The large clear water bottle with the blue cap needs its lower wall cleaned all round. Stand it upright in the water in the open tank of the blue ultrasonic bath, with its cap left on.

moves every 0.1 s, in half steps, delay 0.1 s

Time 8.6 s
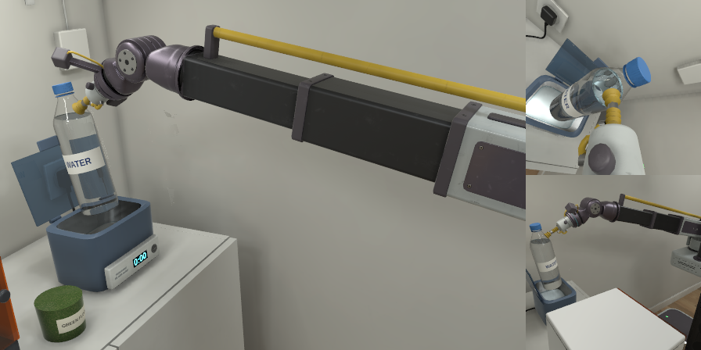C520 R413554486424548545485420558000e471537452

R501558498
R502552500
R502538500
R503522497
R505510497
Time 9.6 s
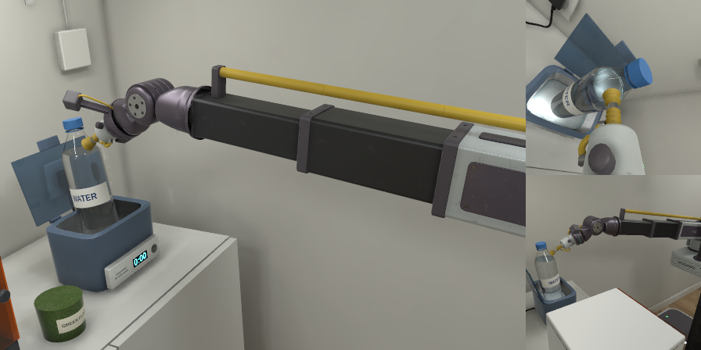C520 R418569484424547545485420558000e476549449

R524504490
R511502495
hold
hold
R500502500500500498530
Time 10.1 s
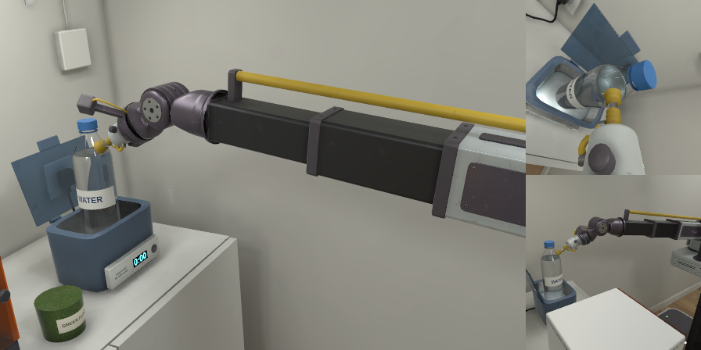C520 R421570483424547545485420558000e479550448

R502502500
hold
hold
R500498500
R502496500
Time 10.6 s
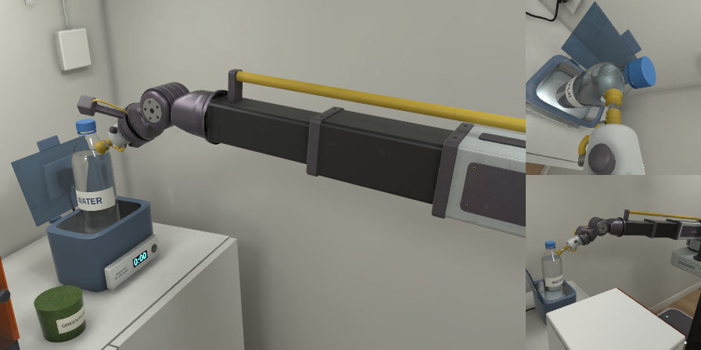C520 R422570483424548545484420558040e480550448

R505496497
R511494493
R516490490
R529480483
R544472475
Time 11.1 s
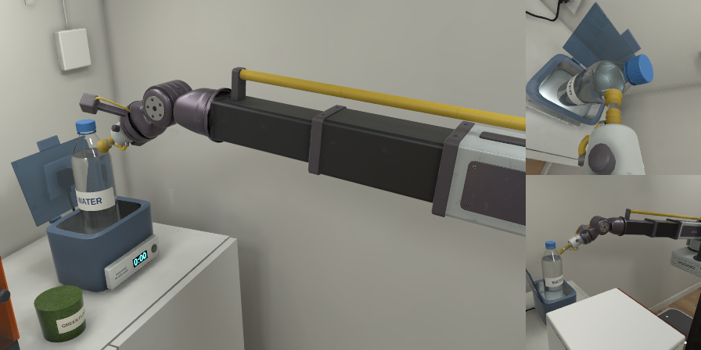C520 R425568481425548545484420558040e483548446

R558462466
R567458462
R563460463
R552466469
R536478479
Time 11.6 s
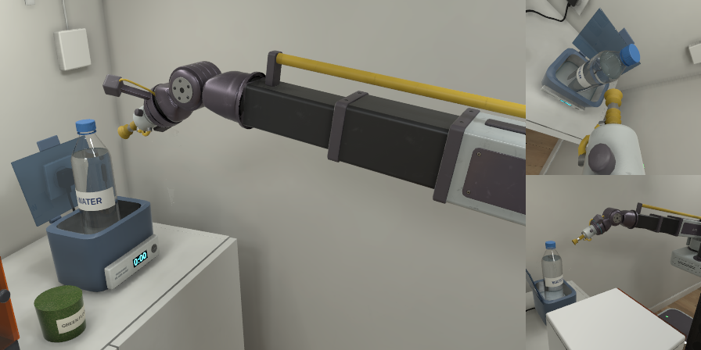C520 R438560473424548545484420558040e497540438

R524484486
hold
hold
R500500500
hold
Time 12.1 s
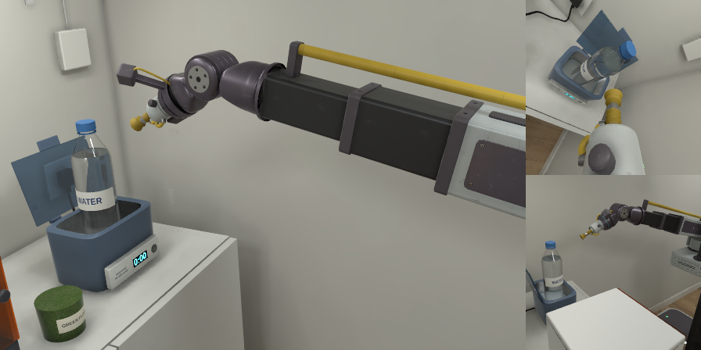C520 R442557470424548545484420558040e500539436

hold
hold
hold
hold
hold
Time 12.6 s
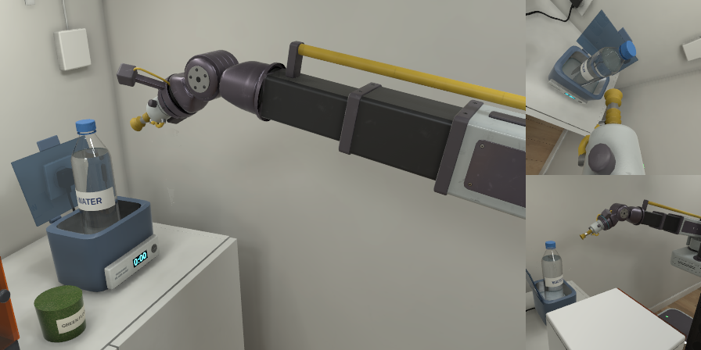C520 R442557470424548545484420558040e500539436

hold
hold
hold
hold
hold
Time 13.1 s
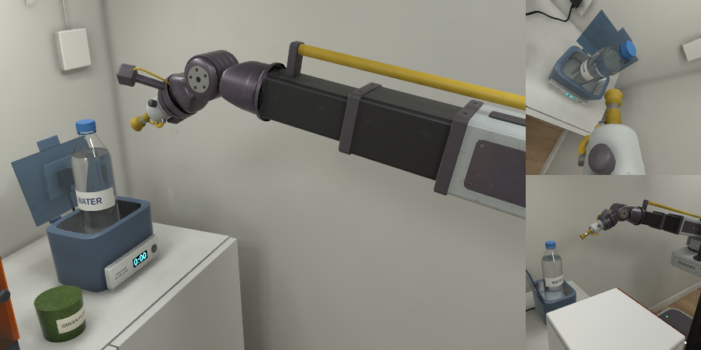C520 R442557470424548545484420558040e500539436

done
